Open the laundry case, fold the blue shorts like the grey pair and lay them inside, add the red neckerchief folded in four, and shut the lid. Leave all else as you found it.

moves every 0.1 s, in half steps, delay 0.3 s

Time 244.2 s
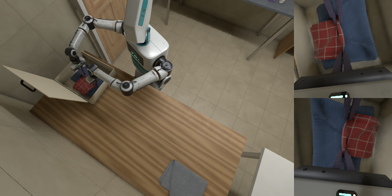C570 R352772401500598478439483422010e380701485 L379770380470595503561518577005e464703339

hold
hold
hold
R500494500 L502494501
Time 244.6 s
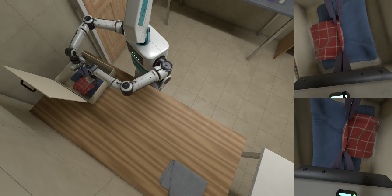C570 R352772401500598478439483423010e380701485 L379770380469595503561517577002e464703339

R501484503 L501488503
R504474505496500503500 L503478504496498503500
R505466507494500503500 L505470507493500505500
R506462510493500505500 L506464510493500505500
R506460510493500505500 L506462510493500505500
R507460513493500505500 L508460511493500505500
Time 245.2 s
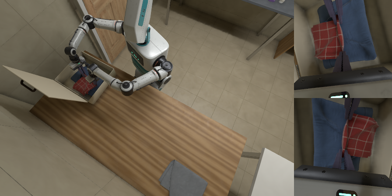C570 R353768401499597476439481423010e380700488 L380767380468595501560519577002e464700339

R507462513494500503500 L507460513493500505500
R508466511493500505500 L508466511493500505500
R507472508494500506500 L507472508493500505500
R505478507496500503500 L505480507
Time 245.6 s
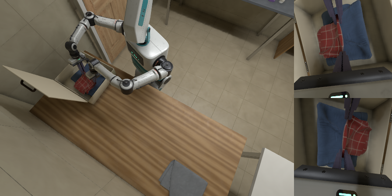C570 R354759404495596471440474424010e382698495 L381758383464593496560526576002e464695339

R503486504e503490506 L503486504
R501494503 L501494503
R500498500 L500498500
hold
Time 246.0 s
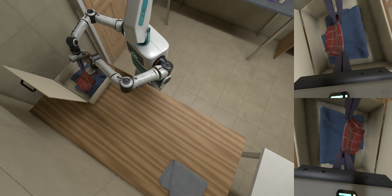C570 R355754405492594468441469425010e383698498 L382753385461592492559531575002e465692340

hold
hold
R503504506499500502500 L504504505499500502500
R508508511496500503500 L508508511496500503500
R513514519496500503500 L511514518495500504500
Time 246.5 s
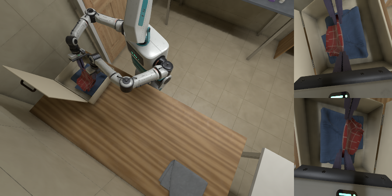C570 R355753406492594467441469425010e384697499 L382752385462592492559531575002e465691340

R512522523496500503500 L514522524496500503500
R514530524496500503500 L516530525496500503500
R515532522496500503500 L514534524496500503500
R513534521496500503500 L513534521496500503500
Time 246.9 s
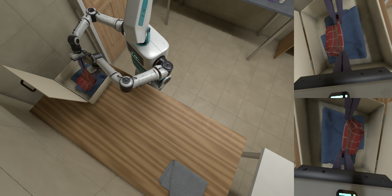C570 R357755408491593466441467426010e385698503 L384754387460591491558533574002e465691341

R513534521 L512532520496500503500
R511532518496500503500 L511532518
R508528514 L508528514496500503500
R508522511 L508520511
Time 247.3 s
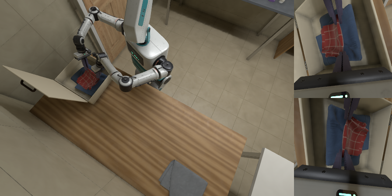C570 R360762413488592463442463427010e388701510 L387761392458590488557537573002e463693342

R506516510 L507514508
R503510506 L504508505
R501504503
hold
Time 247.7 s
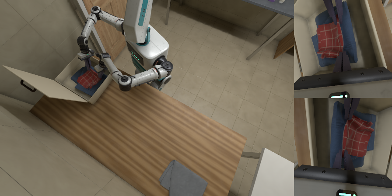C570 R362768416487591461443461428010e391704514 L389767395456589486557539572002e462695344

R500500500 L500500500
R500500500499500502500
hold
hold
hold
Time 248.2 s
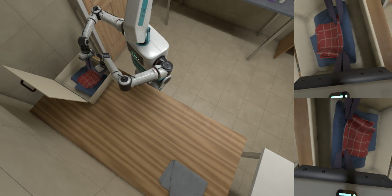C570 R362769417487591462443462428010e391704515 L390768396456589486557539572002e462696344

R500500500500500500511 L500500500500500500512
hold
hold
hold
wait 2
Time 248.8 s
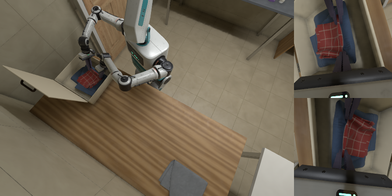C570 R362769417487591461443461428010e391704515 L390768396456589486557539572002e462696344

R500500500501500498504 L500500500500500500506
R502498501 L502498501503500499500
R503498504505500496500 L503498504506500497500
R508498511511500492500 L508500511509500492500
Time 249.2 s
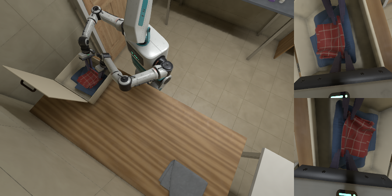C570 R362769417487591461443461428025e391704515 L390768396456589486557539572020e462696344

R511500518515500490500 L510500519513500489500
R515500522516498488500 L514500524516500488500
R514498524517500487500 L516500525519500487500
R514496524517500487500 L515498522517500487500
